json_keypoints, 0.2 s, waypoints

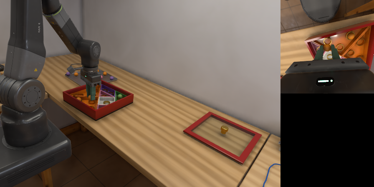R 360 29 86, 0 -1 -100, 9 100 -1, 26. Base. Camera -121 -704 538, 67 59 -44, 69 -72 9
{"arm": {"points": [359.8, 29.7, 206.3, 357.6, 6.4, 86.4, 362.0, 51.7, 86.2]}, "base": [0.0, 0.0, 0.000]}

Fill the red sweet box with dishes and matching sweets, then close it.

{"arm": {"points": [359.4, 30.0, 206.7, 357.6, 7.8, 86.8, 361.5, 50.9, 86.6]}, "base": [0.1, 0.9, 0.000]}
